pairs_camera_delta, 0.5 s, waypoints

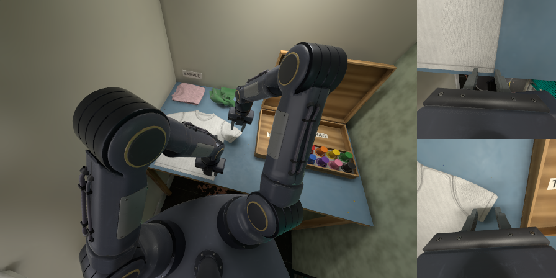R 149 -56 801, 0 55 84, 97 21 -14, 41. L 8 145 686, 0 54 84, 96 22 -14, 38. Base. Head -15 57. Camera 705, 0 -54 -84

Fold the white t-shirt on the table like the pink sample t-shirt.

R: position x=-1 y=+19 z=+35 rotation rx=+0.3 ry=+0.3 rz=+0.5 | L: position x=+3 y=+14 z=+23 rotation rx=-0.2 ry=-0.2 rz=+0.0 grip=-4 | base forward=+0 left=+0 turn_left=+0.0 | head pan=+0.2 tilt=+0.0
